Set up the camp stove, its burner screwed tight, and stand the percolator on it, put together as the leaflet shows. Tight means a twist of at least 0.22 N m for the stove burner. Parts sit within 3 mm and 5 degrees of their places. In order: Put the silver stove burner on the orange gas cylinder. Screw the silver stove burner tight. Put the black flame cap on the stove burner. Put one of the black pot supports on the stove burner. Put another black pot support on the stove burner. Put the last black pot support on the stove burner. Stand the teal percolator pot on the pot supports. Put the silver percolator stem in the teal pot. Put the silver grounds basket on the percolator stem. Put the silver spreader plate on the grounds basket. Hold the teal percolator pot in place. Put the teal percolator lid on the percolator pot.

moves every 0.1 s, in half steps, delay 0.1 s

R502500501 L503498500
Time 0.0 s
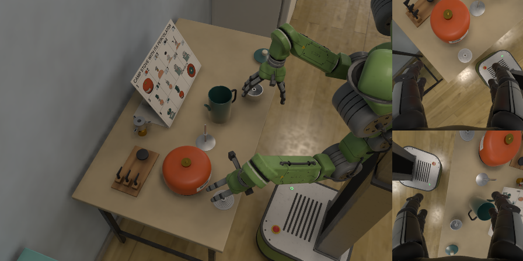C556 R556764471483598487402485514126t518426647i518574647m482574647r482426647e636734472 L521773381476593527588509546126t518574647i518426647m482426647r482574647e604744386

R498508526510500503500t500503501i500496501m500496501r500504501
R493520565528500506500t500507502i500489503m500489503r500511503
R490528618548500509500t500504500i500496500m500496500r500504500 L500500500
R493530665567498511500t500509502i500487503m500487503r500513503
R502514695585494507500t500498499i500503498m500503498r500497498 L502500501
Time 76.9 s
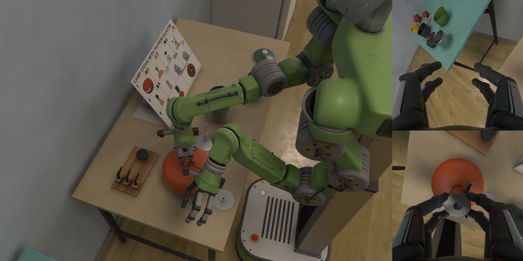C556 R482790426500600500488500599031t520477645i518524646m482524646r482477646e554722453 L490759352458567439477557579061t518539647i518461647m482461647r482539647e581756372

Ri501471488m501471488r501529488
Ri501471488m501471488r501529488
Ri502472488m502471488r502528488
R502500501500506500500i502472489m502471489r502528489
R502502501500510500500i502472489m502472489r502528489
R502502501500512500500i502473489m502472489r502528489e500512500 Le500498500
R502502501500514500500i502473489m502472489r502527489
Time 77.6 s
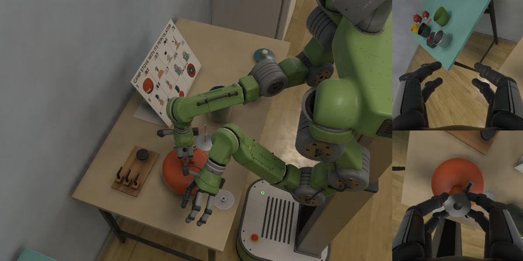C556 R482790426500600500492500600031t519477645i518524646m482525646r482477646e553722453 L490759352457567439477557579061t518539647i518461647m482461647r482539647e581756372

R502498501500500500500i502473489m502472489r502527489
Ri502473489m502472489r502527489
Ri502473489m502472489r502527489
Ri502473489m502472489r502527489
Rt498518493i502473489m502472489r502527489
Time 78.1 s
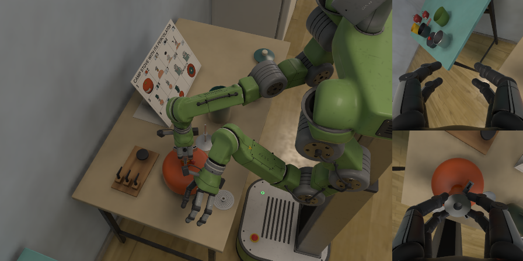C556 R482790426500600500491500600031t519477645i518524646m482524646r482477646e553723453 L490759352458567439477557579061t518539647i518461647m482461647r482539647e581756372

Ri502473489m502472489r502527489
R502496501i502473489m502472489r502527489
R502492501t499516494i502476491m502476491r502524491
Rt500507498i501490497m501489497r501510497
R502492501t500499500i500501500m500500501r500500501
Rt500499500m500501500r500499500
Rt500499500i500501500m500501500r500499500
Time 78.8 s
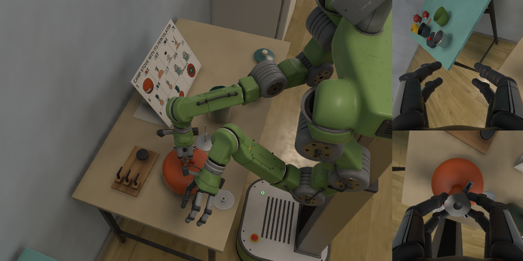C556 R482789426500600500491500600036t519474646i518526646m482526647r482475647e554723453 L490759352458567439477557579061t518539647i518461647m482461647r482539647e581756372

Rt500499500i500501500m500502499r500499499
Rt500496500i500504500m500503499r500496499
Rt499494500i500506500m500505500r500494500
Rm500505500r500494500
Ri500503500m500502500r500497500
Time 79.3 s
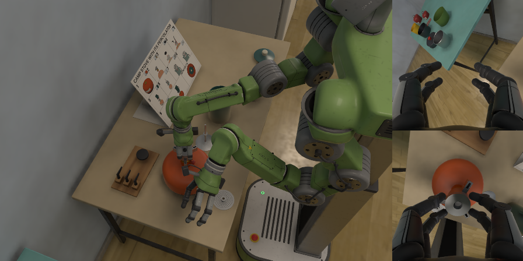C556 R481788426500600500492500600047t519469646i518531646m482532646r482469646e553722453 L490759352458567439477557579061t518539647i518461647m482461647r482539647e581756372

Ri500501500r500499500
Rm500499500
hold
Rt500500501m500500501
hold
R502496501
R503476502499498502500e502502501
R503450502498498503500t500498500i500502501m500501500r500499501
R499446512492492517500m500502500r500498501
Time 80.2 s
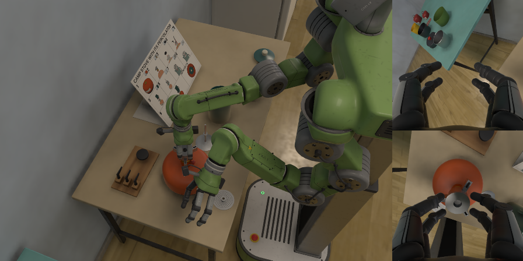C556 R481784426499600499491501600049t518468647i518533646m482532647r482467646e554722454 L490759352458567439477557579061t518539647i518461647m482461647r482539647e581756372

R496458522487486533500i500501500r500499500
R495474534483478549500t500495500i500505500m500505500r500495500
R490484540480474563500t500499500i500501500m500501500r500499500
R489490542481472568500t500495500i500506500m500506500r500494500
R490492540485474569500t500499500i500501500m500501500r500499500
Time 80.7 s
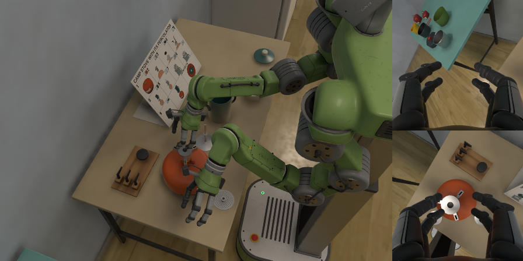C556 R478776433457588480470507595057t518464647i518536647m482536647r482464647e578734465 L490759352458567439477557579061t518539647i518461647m482461647r482539647e581756372

R490494533489482557500t500494500i500506500m500506500r500494500
R492496524495488544500t500495500i500505500m500505500r500495500
R495498514498492526500
R501500506499498512500
R502500501
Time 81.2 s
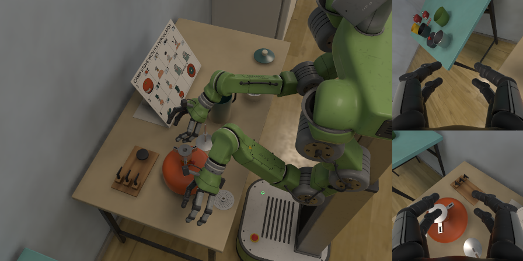C556 R475775438434568470458500591069t518457647i518542647m482542647r482458647e592741469 L490759352458567439477557579061t518539647i518461647m482461647r482539647e580756372

hold
hold
R502500501 B504500500
B514499500
B527497500
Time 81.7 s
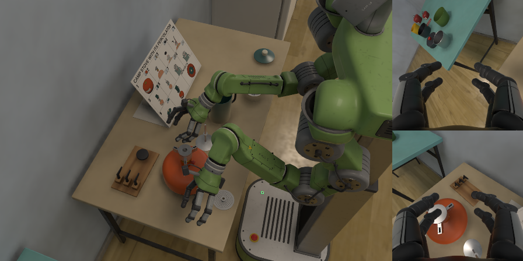C556 R474774438433568470459500591069t518457647i518542647m482542647r482458647e590742470 L489759353457567439476557579061t518539647i518461647m482461647r482539647e578756373

B539496500
B547496500
B552496500
B553496500
B550496500
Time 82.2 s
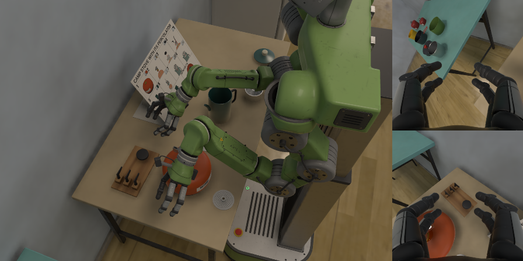C556 R449775447433568470459500591069t518457647i518542647m482542647r482458647e567742478 L464759362458567439477557579061t518539647i518461647m482461647r482539647e555756381

B543496500
B533497500
B522498500
hold
hold
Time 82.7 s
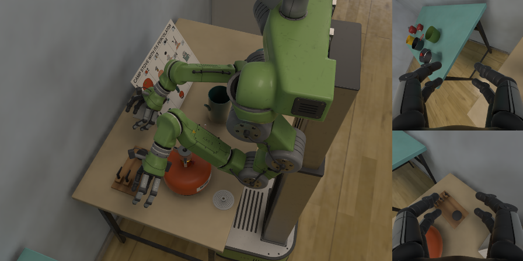C556 R434775453433568470459500591069t518457647i518542647m482542647r482458647e553742484 L449759367458567439477557579061t518539647i518461647m482461647r482539647e541756386

hold
hold
hold
hold
hold
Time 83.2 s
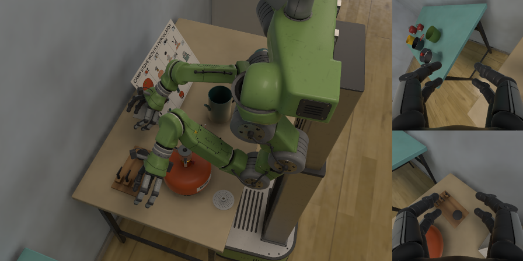C556 R435775452433568470459500591069t518457647i518542647m482542647r482458647e553742484 L450759366457567439477557579061t518539647i518461647m482461647r482539647e541756386

hold
hold
hold
R497522510506502505500
R489550524512506507500
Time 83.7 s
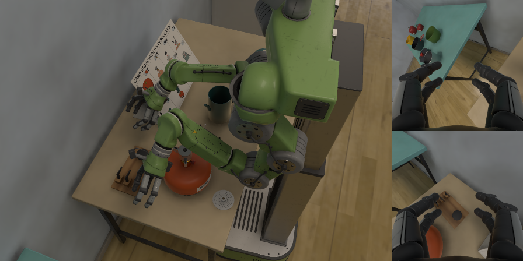C556 R435775453433568470459499591069t518457647i518542647m482542647r482458647e553742484 L450759366457567439477557579061t518539647i518461647m482461647r482539647e541756386

R487580533516508509500
R489600532517508511500
R499614512508504506500
R510616490497498500500
R521610473489494494500
